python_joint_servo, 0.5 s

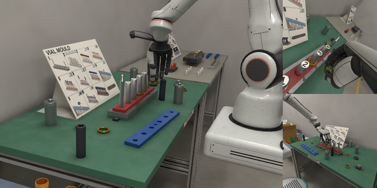R joints 18 7 125 -66 41 83, 523 -244 136, 0 -1 -100, 37 -93 1, 23, tips 23 53 171, 34 93 176, 6 101 176, -17 111 173, -39 114 155. Torso joints 507. Base. Camera 31 1015 480, 38 -88 -30, -91 -41 5
arm.servo_j([0.307, 0.128, 2.179, -1.145, 0.720, 1.444])
arm.gripper.move(0.023)
arm.move_thumb(0.023, 0.053, 0.171)
arm.move_index(0.034, 0.093, 0.176)
arm.move_middle(0.006, 0.101, 0.176)
arm.move_ring(-0.017, 0.111, 0.173)
arm.move_little(-0.039, 0.114, 0.155)
torso.move(0.507)
base.move(0.000, 0.000, 0.000)

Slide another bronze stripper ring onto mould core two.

arm.servo_j([0.364, 0.034, 2.186, -0.838, 0.489, 0.918])
arm.gripper.move(0.008)
arm.move_thumb(0.026, 0.070, 0.164)
arm.move_index(0.033, 0.086, 0.174)
arm.move_middle(0.006, 0.091, 0.173)
